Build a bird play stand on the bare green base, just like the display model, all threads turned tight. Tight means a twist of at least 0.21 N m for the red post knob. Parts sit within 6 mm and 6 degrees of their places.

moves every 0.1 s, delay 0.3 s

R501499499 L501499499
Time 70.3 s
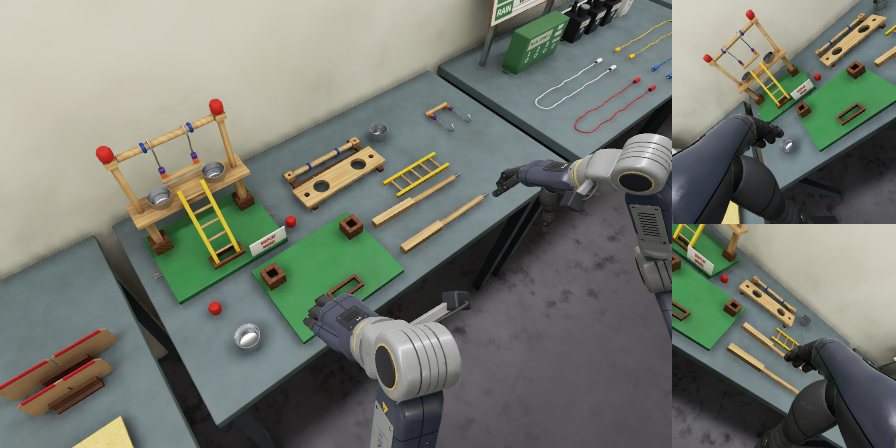C554 R588659374500600500440500580096t515488623i521606624m504606625r487607622l472604602e652667346 L503653306500600500560500420096t515512623i521394624m504394625r487393622l472396602e507664241

hold
Li501500500r500511501l500502501
Li502500500m501500500r500542494l502524507
Li502500500m502500500r502563467l506554496
Lr503551448l507561468
Ll504538454
Ll502511463
Ll500500484
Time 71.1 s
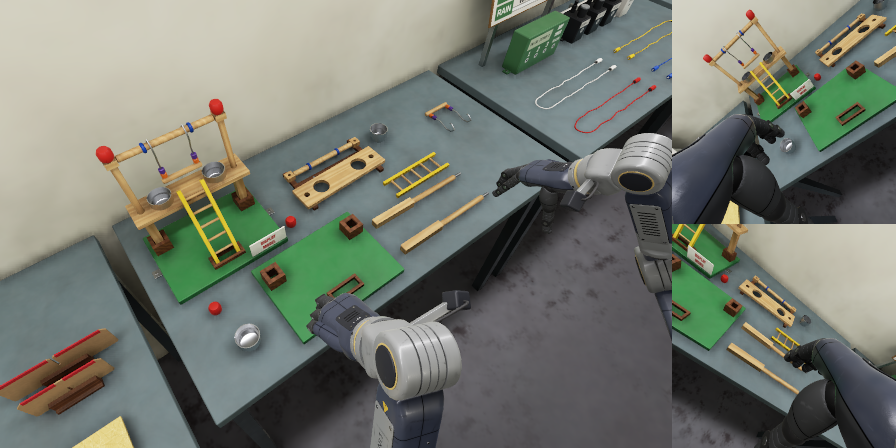C554 R588659374500600500440500580096t515488623i521606624m504606625r487607622l472604602e652667346 L503653306500600500560500420096t515512623i523395624m505394625r488437614l474423609e507664241

Lr500500495l501500494
Ll500500498
Ri501500500r500489501l500498501 Lr500499497
Ri502500500m501500500r500458494l502476507
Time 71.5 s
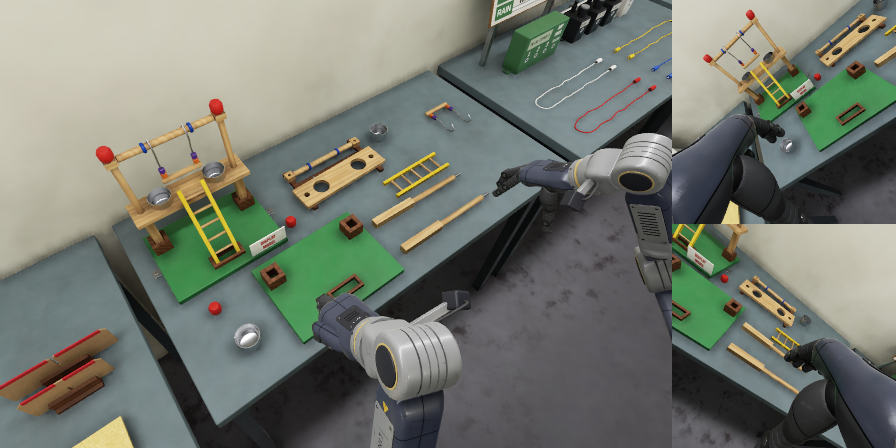C554 R588659374500600500440500580096t515488623i521606624m504606625r487607622l472604602e652667346 L503653306500600500560500420096t515512623i523394624m506394625r490460570l479461561e507664241

Ri502500500m502500500r502437467l506446496
Rm502500500r503449447l507439468
Rr502476456l505461455
Rl501489465
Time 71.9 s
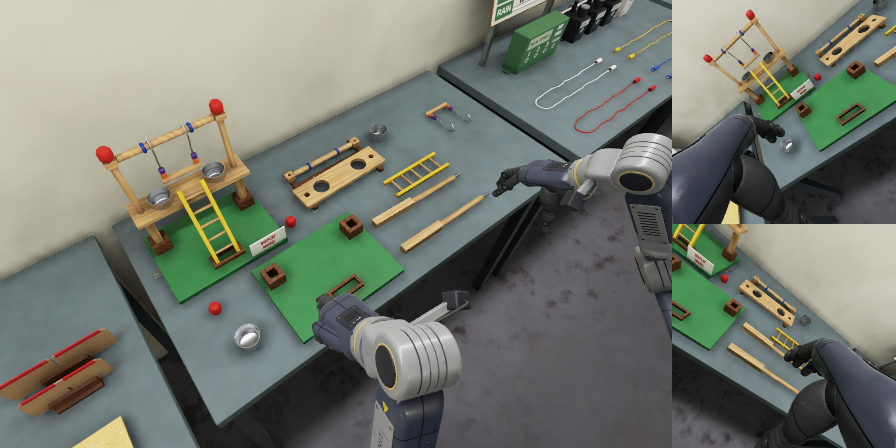C554 R588659374500600500440500580096t515488623i522605624m504606625r487590622l472598605e652667346 L503653306500600500560500420096t515512623i523394624m506394625r490460567l479461560e507664241

Rr500500496l500501484
Rr500500498l500501494
R500498499r500501496l501500497 L500498499
R500493499e499494500 L500493499e500494500
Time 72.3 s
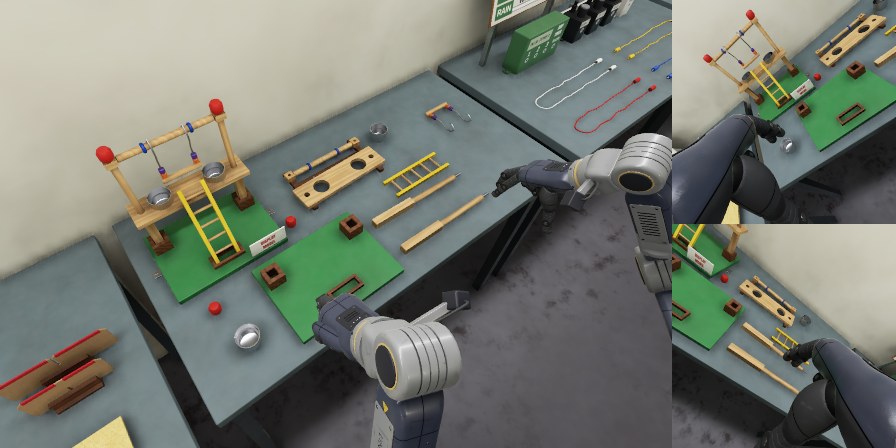C554 R588659374500600500440500580096t515488623i523606624m506606625r490539570l478539564e652667346 L503653306500600500560500420096t515512623i523394624m506394625r490459567l479461560e507664241

R501486498r500500498e500487500 L501486499e500487500
R501480498r500500499e499482500 L501480498e500482501
R501476499e498478499 L501476498e501478502
R501474499e498476499 L501475499e502476502
